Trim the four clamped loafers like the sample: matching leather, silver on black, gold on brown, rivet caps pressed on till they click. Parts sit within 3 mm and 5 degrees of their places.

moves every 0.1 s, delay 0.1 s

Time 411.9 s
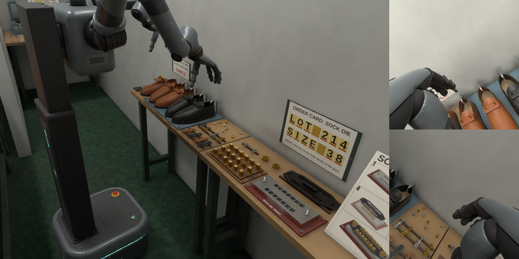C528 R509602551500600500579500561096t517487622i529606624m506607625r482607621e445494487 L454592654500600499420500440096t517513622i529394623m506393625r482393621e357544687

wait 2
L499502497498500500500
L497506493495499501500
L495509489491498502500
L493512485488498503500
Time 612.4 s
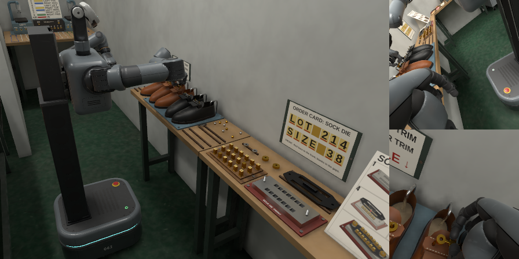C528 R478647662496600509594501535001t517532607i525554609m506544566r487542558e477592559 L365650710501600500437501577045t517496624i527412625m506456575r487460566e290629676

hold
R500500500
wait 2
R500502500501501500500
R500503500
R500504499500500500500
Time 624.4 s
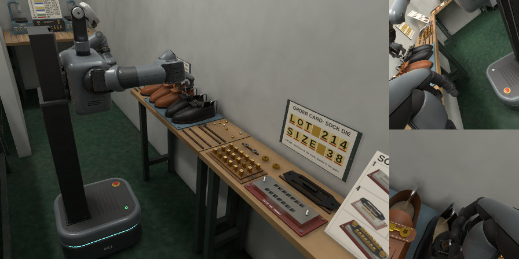C528 R489647642500600500596500527000t517533608i525555609m506545565r487542557e478589544 L365650710501600500437501577045t517496624i527412625m506456575r487460566e290629676

R500504500
R500504500
R500503500
R500503500
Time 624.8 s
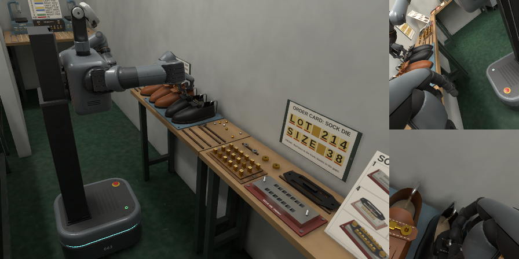C528 R489649642500600499596500527000t517533608i525555609m506545565r487542557e478590544 L365650710501600500437501577045t517496624i527412625m506456575r487460566e290629676

R500503499
R500502499
hold
hold
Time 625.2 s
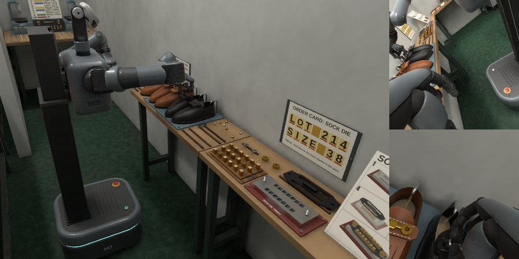C528 R489649642500600500596500527000t516533608i525555609m506545565r487542557e478591544 L365650710501600500437501577045t517496624i527412625m506456575r487460566e290629676

R500503500t502507497i499493496m500500501r500500501
Rt502511495i499489494
R500503499t503512494i499488493m500500499r500501500
R500504499r500501499
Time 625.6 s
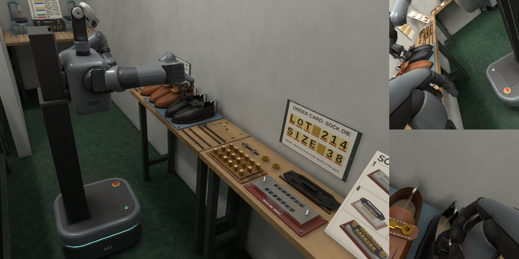C528 R489649642500600500596500527000t516533608i525555609m506545566r487542558e478591544 L365650710501600500437501577045t517496624i527412625m506456575r487460566e290629676

R500505499
R500506499m500500499r500500499
R500507500
R500508500
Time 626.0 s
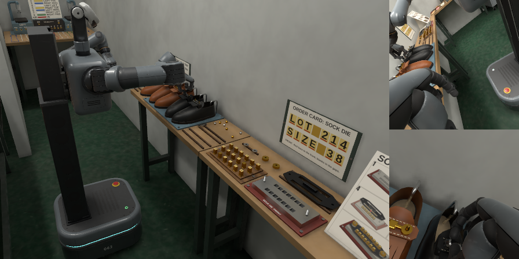C528 R489650642501600500596499527000t516533607i525554609m506545564r486543557e478591544 L365650710501600500437501577045t517496624i527412625m506456575r487460566e290629676

R500508499
R500509499
R500510499
R500511499
hold
R499511499
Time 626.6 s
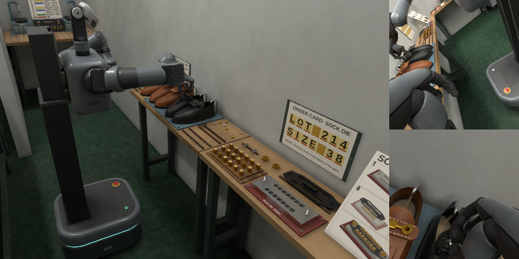C528 R489650642501600501596499527000t516533606i525554609m506545564r486543557e478591544 L365650709501600500437501577045t517496624i527412625m506456575r487460566e290629676

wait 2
R499509499t501506498i499494497
R499506499t500500501i500499500
Rt500499500i500501500
R500504499t500498500i500502500
R500496499t500497500i500503500
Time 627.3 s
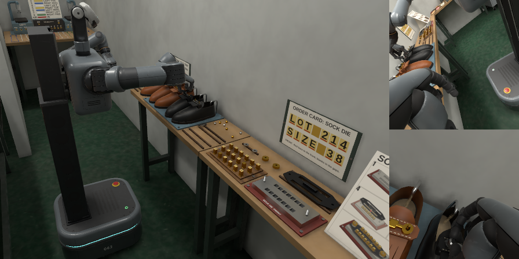C528 R489650642500600500596500527002t516532606i525556609m506545564r486543557e478591544 L365650710501600500437501577045t517496624i527412625m506456575r487460566e290629676

R500486498t500496500i500503500
R503477492t501493501i501509500m500499504r500499504
R508476482t501496501m500500506r500498506
R514486468t501499501m500500506r500498507e494489466
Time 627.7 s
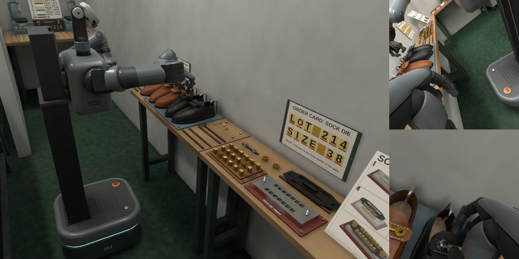C528 R490644640500600500596500527010t516527607i525562609m506544566r487542559e478589542 L365650710501600500437501577045t517496624i527412625m506456575r487460566e290629676

R520499456m500500506r500499505e491495455
R523506450m500499505r500500504e487499451
R523508449500499500500m500499504e483500452
R522508450m500500502e479498453
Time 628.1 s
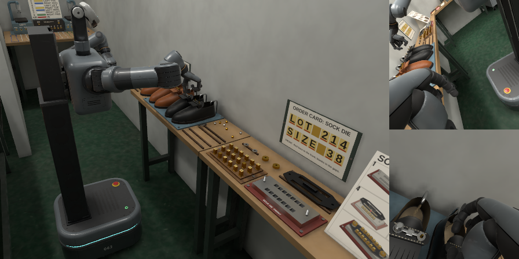C528 R500643621500600500596500528011t517527607i526566609m506544573r487541566e474587525 L365650710501600500437501577045t517496624i527412625m506456575r487460566e290629676

R522510450
R522517452
R520525456
R516534464
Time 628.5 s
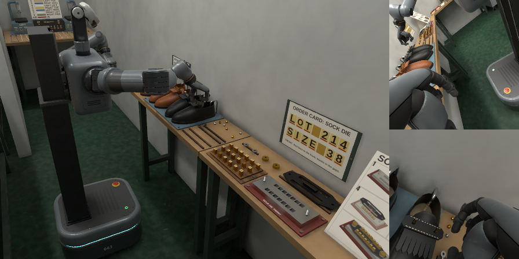C528 R510651598500600500596500528011t517527607i526566609m506544574r487541566e463587503 L365650710501600500437501577045t517496624i527412625m506456575r487460566e290629676

R512540474500499500500
R507540485
R503536493
R501528498
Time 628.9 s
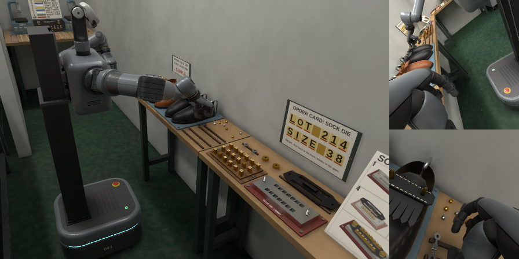C528 R514665590500600500596500529011t517527607i526566609m506544575r487541566e461591499 L365650710501600500437501577045t517496624i527412625m506456575r487460566e290629676

R500519499e504505504
R500509500
hold
hold
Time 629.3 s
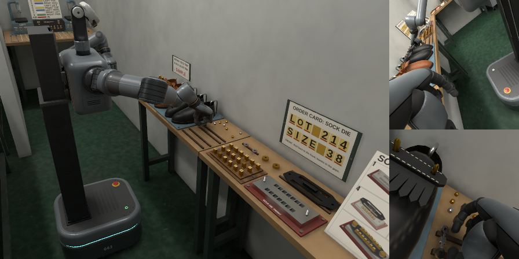C528 R514672590500600500596500529011t517527607i526566609m506544575r487541566e463594501 L365650710501600500437501577045t517496624i527412625m506456575r487460566e290629676

R500500500
hold
R499500502
R498501504500500499500
R498501505
R498502504500499499500
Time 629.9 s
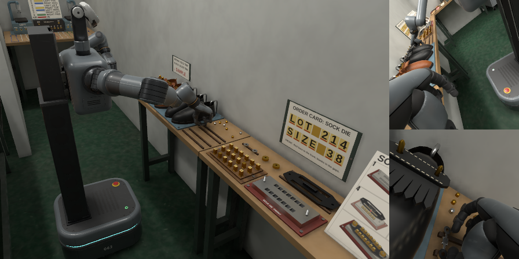C528 R513673592501600500596499529011t517527607i526566609m506544575r487541566e463594501 L365650710501600500437501577045t517496624i527412625m506456575r487460566e290629676

R498503503
R499505502
R500504501
R500503500
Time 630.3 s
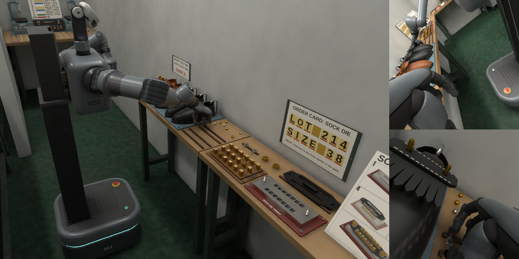C528 R513674593502600500595498530011t517527607i526566609m506544575r487541566e464596502 L365650710501600500437501577045t517496624i527412625m506456575r487460566e290629676

R500502500
R500502500
hold
R500502500
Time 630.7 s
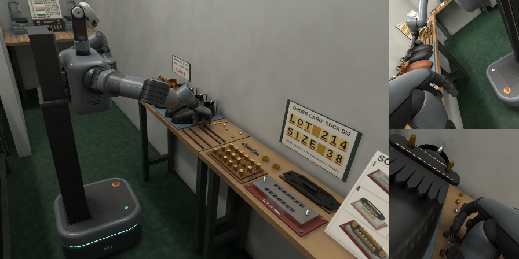C528 R513675593502600500595498530011t517527607i526566609m506544575r487541566e464596502 L365650710501600500437501577045t517496624i527412625m506456575r487460566e290629676

R500503500
R500500500
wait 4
Rt500499501
hold
R500501500501500500500
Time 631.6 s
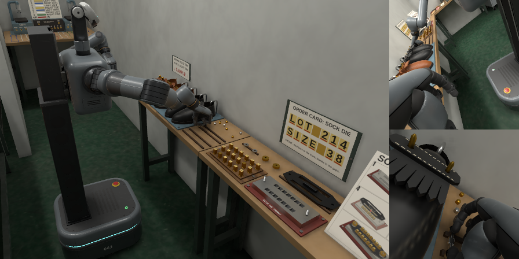C528 R513675593502600500595498530011t517527607i526566609m506544575r487541566e464596502 L365650710501600500437501577045t517496624i527412625m506456575r487460566e290629676

R500501500501500501500
R500502498
R501502497
R501501496
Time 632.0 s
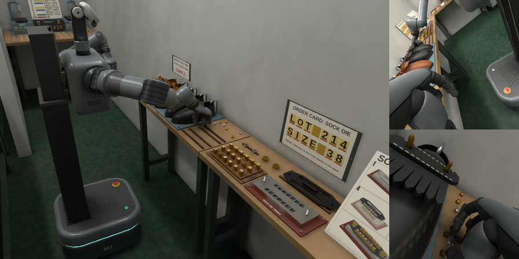C528 R513675592501600501595499530011t518527607i526566609m506544575r487541566e464596502 L365650710501600500437501577045t517496624i527412625m506456575r487460566e290629676

R502501495
R503501494
R503501494
R503501494
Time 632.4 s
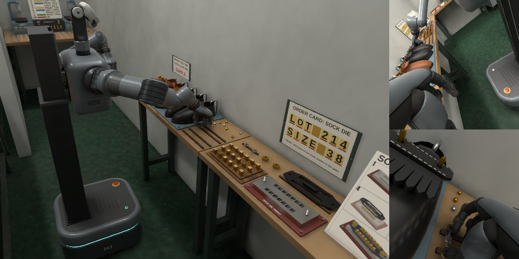C528 R514675590501600501595499530011t518527607i526566609m506544575r487541566e463595500 L365650710501600500437501577045t517496624i527412625m506456575r487460566e290629676

R503501494
R503501494
R502501494
R502500495
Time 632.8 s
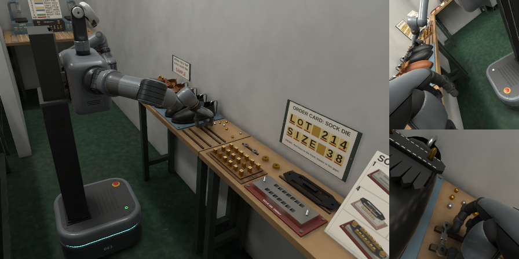C528 R515676588501600501595499530012t517527608i526566609m506544575r487541566e462595499 L365650710501600500437501577045t517496624i527412625m506456575r487460566e290629676

R502500495
R502500495
R502500496t500500499
R502499498
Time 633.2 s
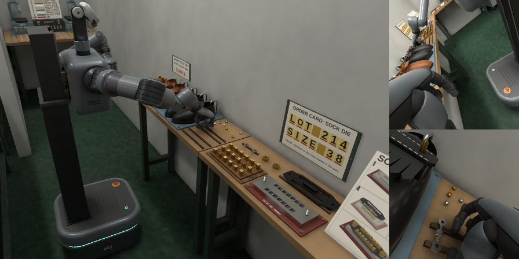C528 R516676586501600501595499530012t517526608i526566609m506544575r487541566e461594498 L365650710501600500437501577045t517496624i527412625m506456575r487460566e290629676

hold
R500498500
R500497500
R500494500
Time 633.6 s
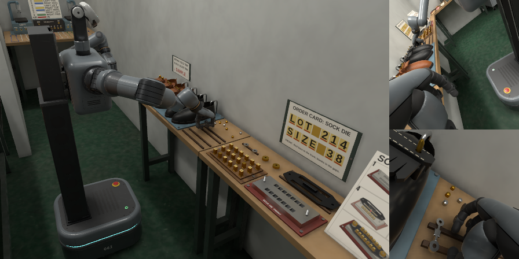C528 R516675585501600501595499530012t517527607i526566609m506544575r487541566e460594498 L365650710501600500437501577045t517496624i527412625m506456575r487460566e290629676

R499491500
R500490500
R500489500
R500492500
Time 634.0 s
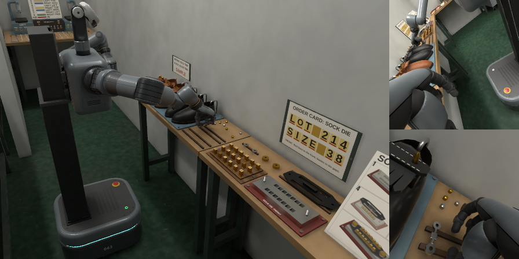C528 R516671585501600501595499530012t517527607i526566609m506544575r487541566e460593497 L365650710501600500437501577045t517496624i527412625m506456575r487460566e290629676

R500496500
hold
hold
R499500500
R495500501t500501500i500499500
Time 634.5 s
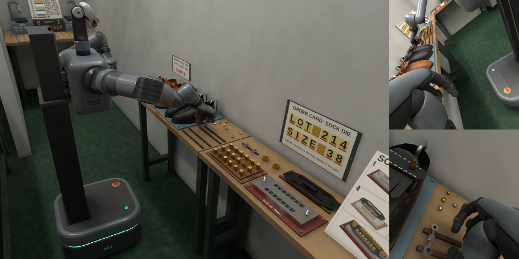C528 R516670585501600501595499530012t517527607i526566609m506544575r487541566e459592497 L365650710501600500437501577045t517496624i527412625m506456575r487460566e290629676

R491501502501501500500t500504499i499495498m500500499r500500499
R492501502501507501500t500501500i500499500m500500501r500499500
R495500501500515502500t501505499i500496498m500500499r500500499
R496500501500518502500t500500501i500501501m500500501r500500501
